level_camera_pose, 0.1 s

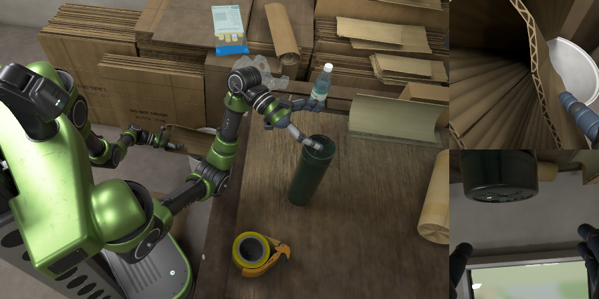R 265 699 576, 95 28 -15, 16 0 99, 123, tips 0 -71 145, 12 70 147, -12 70 147. L -236 1436 1075, 66 57 49, 64 -7 -77, 67, tips 0 49 145, 12 -37 146, -12 -33 147. Camera 1781, 1 82 58, 100 -2 0
R566675394595528485516500599123t500500500i500500500m500500500 L441859519566557549564493423067t500500500i500500500m500500500

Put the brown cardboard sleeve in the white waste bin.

R566674394595528485516500599124 L441859519563557552564498423052t500483500i500504500
